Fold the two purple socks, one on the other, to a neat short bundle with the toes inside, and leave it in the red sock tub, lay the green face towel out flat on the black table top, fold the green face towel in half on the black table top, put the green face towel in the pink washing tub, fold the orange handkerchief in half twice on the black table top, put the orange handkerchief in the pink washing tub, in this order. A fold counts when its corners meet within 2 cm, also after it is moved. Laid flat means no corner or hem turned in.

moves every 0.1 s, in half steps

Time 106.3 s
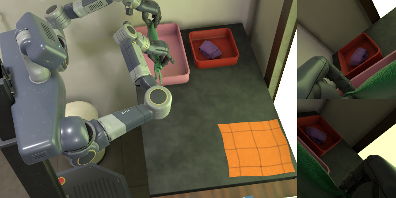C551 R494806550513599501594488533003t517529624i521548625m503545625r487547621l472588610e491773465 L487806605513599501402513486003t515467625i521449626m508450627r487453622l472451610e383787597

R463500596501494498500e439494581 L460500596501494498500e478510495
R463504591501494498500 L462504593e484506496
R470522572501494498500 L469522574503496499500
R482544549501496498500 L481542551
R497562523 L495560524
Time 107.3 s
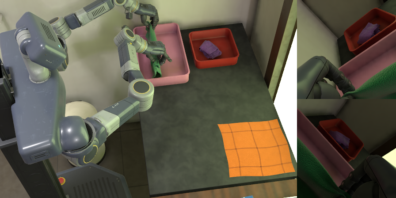C551 R493831571517599502592484537003t517529624i521548625m503545625r487547621l472588610e476784482 L486831626516599502403516483003t515467624i521449626m508450627r487453622l472451610e382801594

R538556501500500496500 L537554503501500494500e530528493
R535552502501498494500 L537552503
R533546501 L535546502502498496500
R531540500502500496500 L531540500502498496500
R525530499 L524530501502500496500
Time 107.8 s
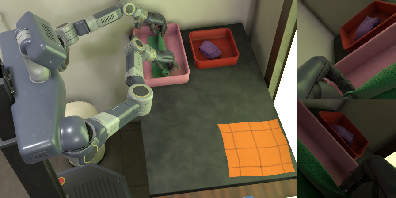C551 R503845572520598502591480537002t517529624i521548625m503545625r487547621l472588610e474790482 L496844627520598503403520483003t515467624i521449626m508450627r487453622l472451610e389808592

R519522498 L518520500
R510510498 L509510500
hold
hold
L497496496499500497500
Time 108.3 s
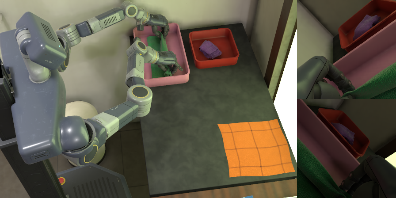C551 R505847573520598503591480537002t517529624i521548625m503545625r487547621l472588610e474792482 L498847628520598503404520483003t515467624i521449626m508450627r487453622l472451610e392809591

hold
hold
hold
L499498497
hold
R500498496
L500498496
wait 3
Rt501526490i498485493m502496497r500503501 L501496498t504470487i498516493m497510494r500497500l499498500
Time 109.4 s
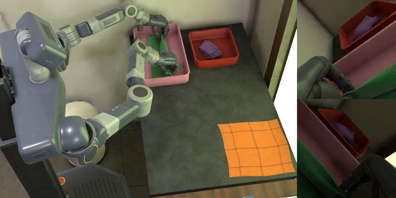C551 R505847572520598503591480537002t517529624i521548625m503545625r487547621l472588610e474792482 L498847627521598502404521483003t515467624i521449626m508450627r487453622l472451610e392809591

R502496496t499512496i500504500m501508500r499509501l500498500 Lt502487495i500498499m496497497r499489501l497489501
R504496497t498495500i500521501m500523501r499522501l501490501 L503494499t501508500i500484501m496480499r499478502l498478501
R504496497t498488501i500525501m500527501r498526500l501490500 L503494499t501516500i500477499m498474500r500478500l500476500
R504496497t498484501i499521499m501524499r500517500l501496499 L504496497t501521501i499478499m499479499
R505492498t499489501i500513499m501513499r501506499 L504494497t500513501i500487499m500490499r501492498l501492499
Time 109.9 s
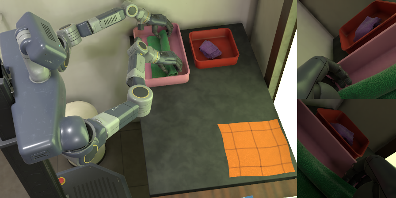C551 R506846572520598502591480537037t515521624i521572626m504572626r486572622l473577611e474791482 L499846627521598502404521483038t515479624i521428626m504425626r487430622l471426610e393809591

R507482499t500496500i500505499m501504499r501505499l499504498 L507482499t500504500i500496500r500493499l502495499
R508470497i500501500l500501499 L510468498r500495500
R514450498t500501500 L516450499i500501500e517466515
R519434498 L519432498l500499500
R523418494 L521418493
